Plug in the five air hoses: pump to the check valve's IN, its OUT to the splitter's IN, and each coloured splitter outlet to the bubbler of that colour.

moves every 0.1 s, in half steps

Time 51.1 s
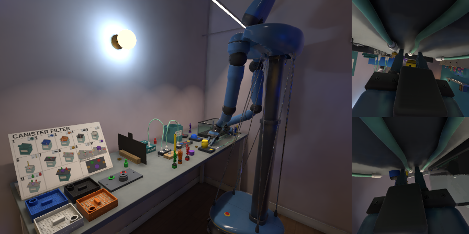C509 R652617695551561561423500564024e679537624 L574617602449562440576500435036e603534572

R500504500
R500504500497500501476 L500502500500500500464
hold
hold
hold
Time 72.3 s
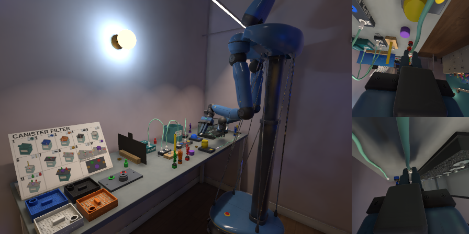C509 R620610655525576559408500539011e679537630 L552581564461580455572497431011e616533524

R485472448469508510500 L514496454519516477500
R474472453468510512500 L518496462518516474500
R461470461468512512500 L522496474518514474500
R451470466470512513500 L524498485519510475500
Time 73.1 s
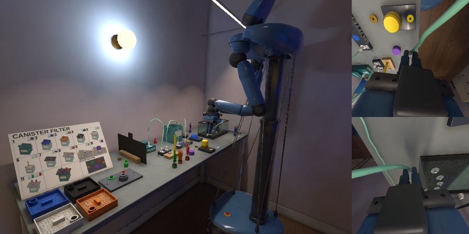C509 R597596641514598516417503556011e671537629 L564580560492599488560495420011e637528525

R408466501477520517500 L538500554522496474500
R406466507481520519500 L538502566523492476500
R407468512484520522500 L535504580524488479500
R410470515486522523500 L532506590524484479500
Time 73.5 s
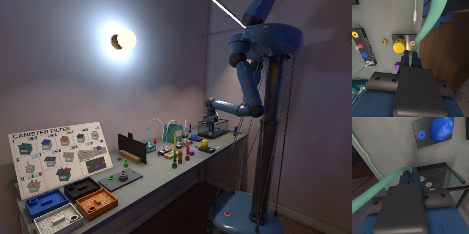C509 R577589642500600500426500568011e657536631 L572581575509599505565498424011e633530526

R416472515488522523500 L530508595522480480500
R425476514490520522500 L525510596521480484500
R442484513495516520500 L516512586519482490500
R456490510497512516500 L511512572513482492500
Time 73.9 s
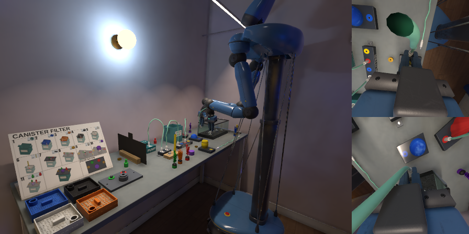C509 R562585646485599495437494577011e649535633 L577583595518596521575501433011e624532526

R473494505498508512500 L508508554511486493500
R482494502499506508500 L505506540508490496500
R491496501500504506500 L502506524504494499500
R496498501501502504500 L500504513503496499500
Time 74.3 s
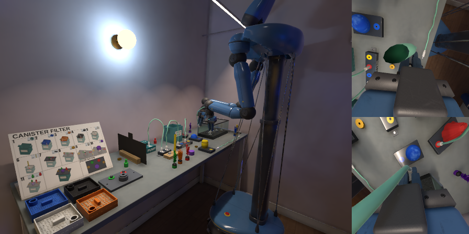C509 R558584646479598495440491580011e649534634 L578585602519595527579502439011e620533527

L498500506
R500500500
L500500500
R500500500
hold
B494503500
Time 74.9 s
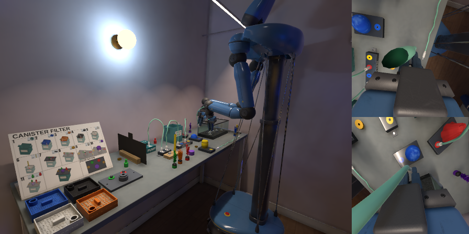C509 R558584646478597495441491580011e649534634 L577585603519594527579502439011e620534527

B483510501
B472517501
B467520501
L505496487 B468520501
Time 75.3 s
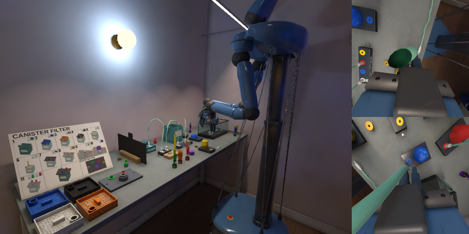C509 R561584636478597494440491580011e652534622 L581585592519595527579501439011e623534516

B473517501
B483511501
hold
hold
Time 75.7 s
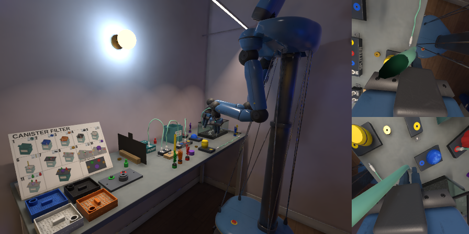C509 R565583623478597496440490580011e655534613 L585584580518594528580503440011e627534506

hold
hold
hold
hold
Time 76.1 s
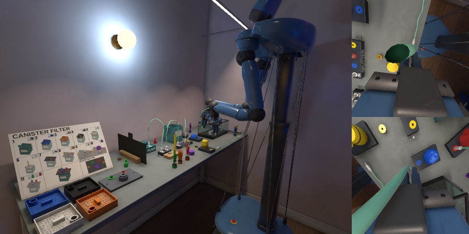C509 R564584627478597494440491580011e655534614 L584585583519595527580501440011e626534507

hold
hold
hold
hold
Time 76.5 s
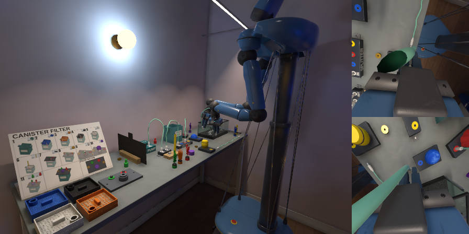C509 R564584625478597495440491580011e655534613 L584585582518594527580502440011e627534507

hold
hold
hold
R492502493497502503500 L498502495501502496500
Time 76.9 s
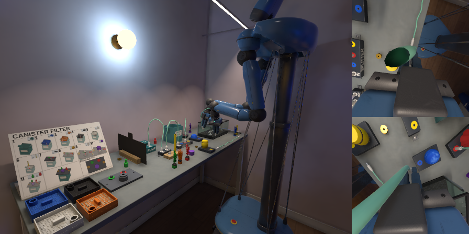C509 R564584626478597495440491580011e655534614 L584585582518594527580502440011e626534507

R480506491494504506500 L492508493505502493500
R465516485490508511500 L488520485506504489500
R449526478486510516500 L487530472508508484500
R435538468483512519500 L484542454512510479500
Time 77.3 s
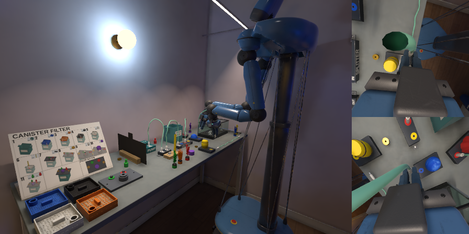C509 R557588622470595489445493583011e653534614 L582589578528591531577498436011e628534511

R425544465479514522500 L483550441515510476500
R421540470478516526500 L479546446521506478500
R423532479481516525500 L472534460524502481500
R435522492484514522500 L469522480521496488500
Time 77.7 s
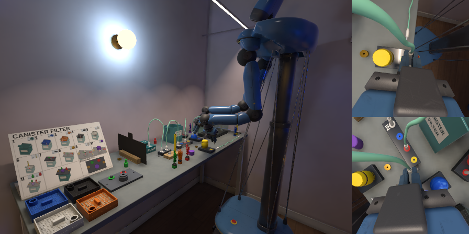C509 R540597616453586479456497590011e645531615 L577598567544579543574495433011e626536522

R451518502487510519500 L471512498517494495500
R470520506492508512500 L478512507511494498500
R485520505495506507500 L487516508506496500500
R495514502 L494512504
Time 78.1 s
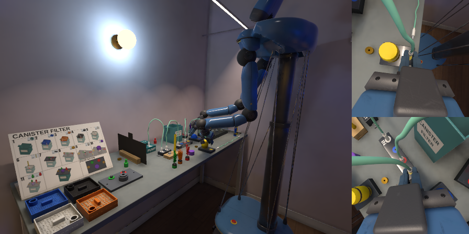C509 R532601616443579476462500592011e640529616 L572602568544573552576500435011e621537524

R500508500 L500508500500498500500
R500504500
hold
hold
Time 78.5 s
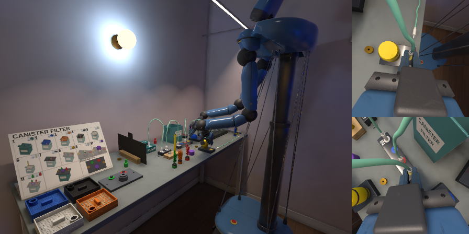C509 R532603616443579477462500592011e639528616 L572603568544573552577500436011e621537524

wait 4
R501498498
L501500498
hold
hold
L500498500
R500502500 L500500500
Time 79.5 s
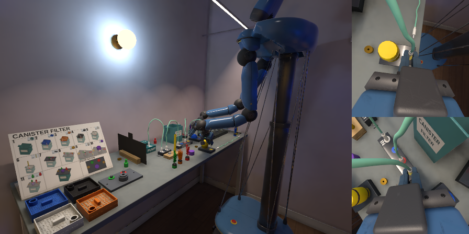C509 R532603616443579477462500592011e639528616 L572603568544573552577500436011e621537524

R503508499 L501508498
R503516499 L501516496502502501500
R501520498 L499520496
R498516499 L499518497500500500500
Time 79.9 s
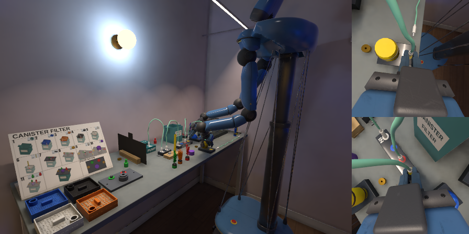C509 R532606616443579476462500592011e638528616 L572606567544573552576500435011e620537525

R500512500 L500514500
R500512500 L502510501
R503512499 L502510501
R503510499501500498500 L500512500499500502500
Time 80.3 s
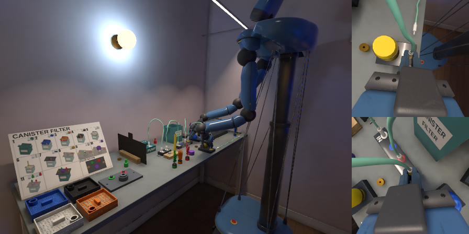C509 R532608616442578477462500592011e636527617 L572609567544573553576500435011e619537525

R504518499501500496500 L500518500497500503500
R504522499500500494500 L500520500
R504522499 L500516500496500501500
L500516500
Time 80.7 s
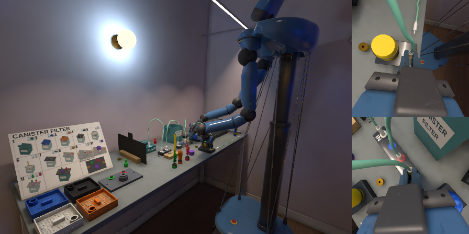C509 R532609616443579477462500593011e635526617 L572610567544573553576501436011e618537525

hold
hold
R505524498502500494500 L502522501495500502500
R505530498503500492500 L502528501492500504500
R507536498503498491500 L502534501492500504500
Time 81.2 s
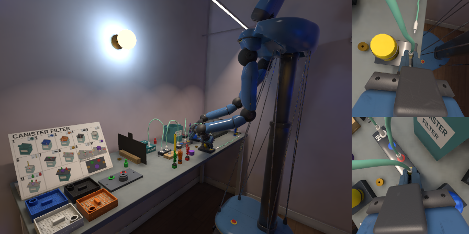C509 R532609616443579477462500593011e634526617 L572611567543574552577501436011e618537525

R508540496 L502532501493500502500
R508544496501500490500 L502536501
R508546496502500488500 L502536501490500503500
hold
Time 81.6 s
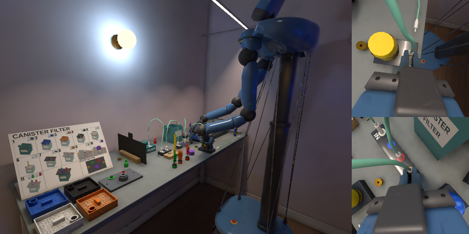C509 R532611616443579477462499592011e632524617 L572612567542574552577501436012e618537525

hold
R507528498500500494500 L502522501496500501500
R504518499499500496500 L502514501499500497500
R502508501499500497500 L502508501499502497500
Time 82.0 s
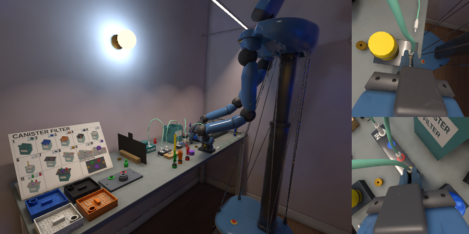C509 R532611616443578477462499592011e634526617 L572612567543573553577501436011e618537525

R502502501499500497513 L502500501501502498513
R502500501
R500500500500500500500
hold
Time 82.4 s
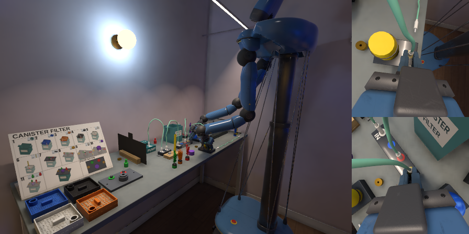C509 R532611616443578476462500592015e635526617 L572612567544573553577500436021e618537525

L500500500
hold
hold
hold
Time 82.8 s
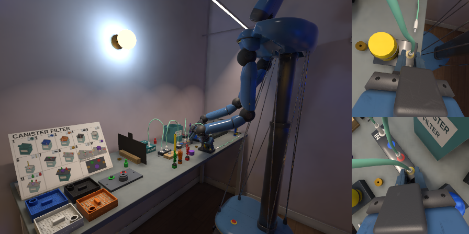C509 R532611616443578476462500592024e635526617 L572612567544573552576500435024e618537525

hold
R509494503 L493494489
R521486507501500498500 L486488478498500499500
R538476511501500496500 L480480467494504500500
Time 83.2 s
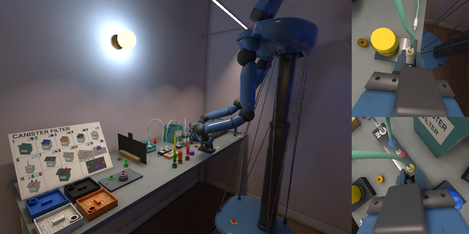C509 R535608617444579477462500592024e638528617 L570610564544573552576499435024e617537525

R555466513502500494500 L480472461490508503500
R574460513504498489500 L489466460483510507500
R589454512506498483500 L504464465475514510515
R595456513509498480500 L515468476474518514500
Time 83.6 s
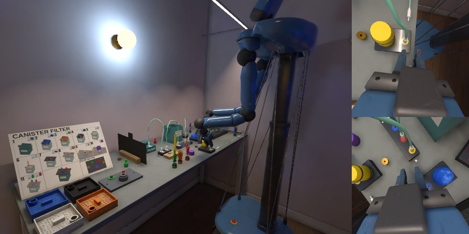C509 R552599620452585479461500592024e655534614 L568603556543583536570494429024e619537525

R597462513510496478500 L522474486473518516500
R597470513509496475500 L525482494474516520500
R598474516510494472500 L528490499475514523500
R600478518513492471500 L530498504477512524500
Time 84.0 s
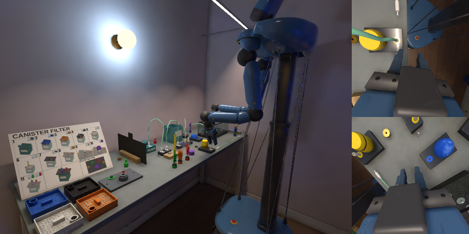C509 R574592623470594485458501591024e668537612 L574599555532594514563490423039e628535520

R603484520513492471500 L529502508478512526500
R605488522513492471500 L528508512479510529500
R605492527515490469500 L527512514481506529500
R606496531515488469500 L526516518483504530500
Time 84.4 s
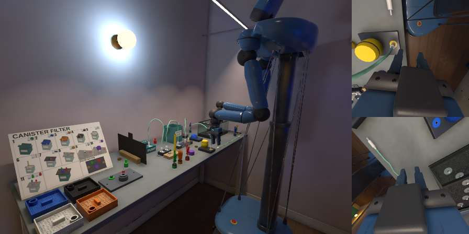C509 R597590629491599494452501588024e677537609 L580601558511599497560491420039e632532507

R605500533515488469500 L521518520485502531500
R604504537515488469500 L518520521486500529500
R602506542518488468500 L517520525487496529500
R598510545520486469500 L514520526487494531500
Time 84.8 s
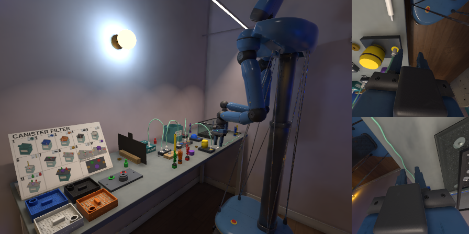C509 R619590637514599507445502583024e686537606 L584605563487598485562496422039e622532498

R597514549519486471500 L513522528485492531500
R598516554519486471500 L510520531486490529500
R596518557521486471500 L510516533486488529500
R591522560523484472500 L509514535484486528500
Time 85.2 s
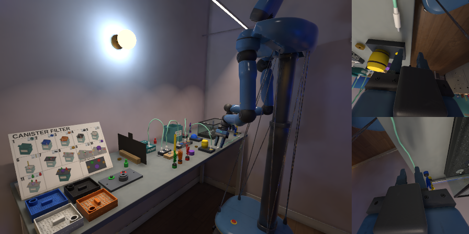C509 R641594649532592523437503578024e693536602 L586610569467590472568503427039e611535507

R587524565523484472500 L508512537482484526500
R583526570525484473500 L506506538479482522500
R579528570526484475500 L506500538477482522500
R573532575528486476500 L509494541476482521500
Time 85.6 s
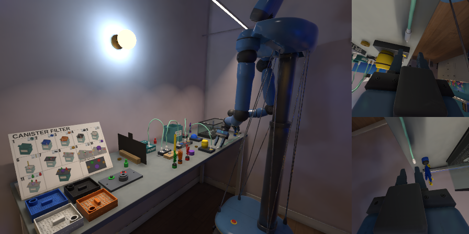C509 R659599664545578543429502571024e697535597 L587611578456577453577505436039e609537527

R564536576527486478500 L511490540475482517500
R549534566524488481500 L511490536477486511500
R534532553518490485500 L510492527478490507500
R521530537512492491500 L509496518484492503500
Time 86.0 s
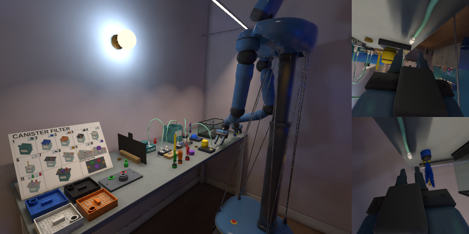C509 R669607677551564557425501566024e694535596 L590609585456564437583501444039e611534550

R511524523508496494500 L507500511491494501500
R502516511 L503504503
R501510503
R500504500 L501504498
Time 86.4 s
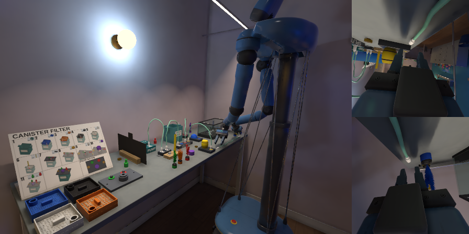C509 R670610680551562560424500565024e691536597 L590609586457562434584500445039e611533556

L500502500
hold
hold
hold
R498508499 L500508500
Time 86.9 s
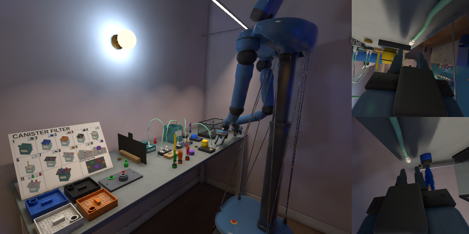C509 R670610680551562560424500565024e691536597 L590610586457562434584500445039e611533556

R497516497 L500516500
R497520497 L500522500498502499500
R499524497 L500524500
R501524498 L500524500500500500500
